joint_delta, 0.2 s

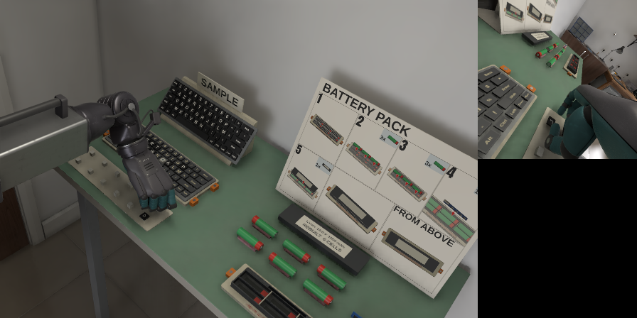R joints -4 83 158 -36 -88 99, 692 -67 11, 0 2 -100, -5 -100 -2, 5, tips 18 31 104, 18 65 105, 7 36 86, -8 31 78, -18 32 70. Torso joints 649. Base. Camera 216 -596 811, 61 42 -67, 66 -75 12

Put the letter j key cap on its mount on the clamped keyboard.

R500492504500507505499t500501500i500500500r499500499l500500500 B500500500
